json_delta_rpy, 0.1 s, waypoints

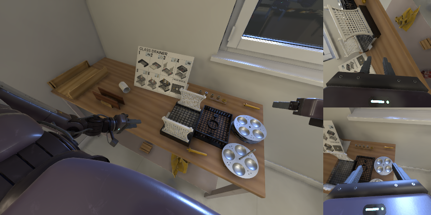R 547 -242 356, 69 16 -70, 23 -97 1, 88. L 366 304 120, 68 -42 -60, -36 52 -77, 34. Base. Head 27 50. Camera 123 35 666, 57 28 -77, 45 -89 0

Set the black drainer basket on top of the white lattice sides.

{"right": {"position": {"x": 34.0, "y": 66.6, "z": -7.0}, "rotation": {"roll": -0.4, "pitch": 0.7, "yaw": 10.4}}, "left": {"position": {"x": -18.5, "y": 71.7, "z": 5.9}, "rotation": {"roll": 3.5, "pitch": 3.8, "yaw": 11.8}}, "base": {"forward": 0.4, "left": -0.4, "turn_left": 0.0}, "head": {"pan": -0.6, "tilt": 0.0}}
